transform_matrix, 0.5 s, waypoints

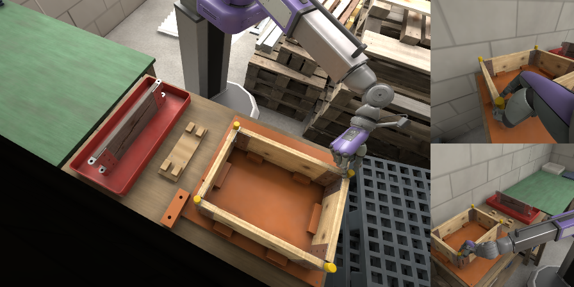R 825 -255 134, 62 -20 -76, -31 -95 0, 7, tips 16 29 122, 16 68 122, 7 33 70, -8 29 66, -17 31 57. Base. Camera 716 -732 745, -33 33 -88, 65 76 3
matrix: 0.719 -0.311 0.621 0.825 -0.234 -0.951 -0.204 -0.255 0.654 0.002 -0.756 0.134; gripper: 0.007; thumb: 0.016 0.029 0.122; index: 0.016 0.068 0.122; middle: 0.007 0.033 0.070; ring: -0.008 0.029 0.066; little: -0.017 0.031 0.057
base: 0.000 0.000 0.000

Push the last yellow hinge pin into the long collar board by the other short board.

matrix: 0.715 -0.319 0.622 0.825 -0.241 -0.948 -0.209 -0.254 0.656 -0.001 -0.754 0.134; gripper: 0.036; thumb: 0.015 0.010 0.122; index: 0.015 0.088 0.123; middle: 0.006 0.036 0.086; ring: -0.008 0.031 0.076; little: -0.018 0.032 0.067
